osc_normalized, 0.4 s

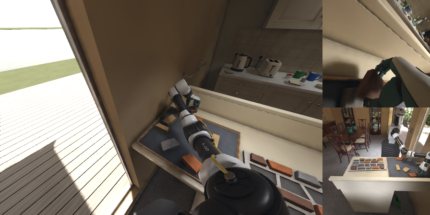R 434 -641 965, -21 5 -98, -17 -99 -1, 56, tips 15 10 124, 24 82 125, 6 80 125, -10 43 56, -22 42 51. Base. Head -38 36. Camera 79 -60 1463, 62 -49 -61, -61 -79 2

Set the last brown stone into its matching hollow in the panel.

[0.004, -0.001, -0.003, 0.000, 0.000, 0.000, 0.13, 0.000, -0.009, 0.000, 0.000, 0.000, 0.000, 0.000, 0.000, 0.000, 0.000, 0.000, 0.000, 0.000, 0.000, 0.000, -0.007, 0.013, -0.042, 0.000, 0.000]
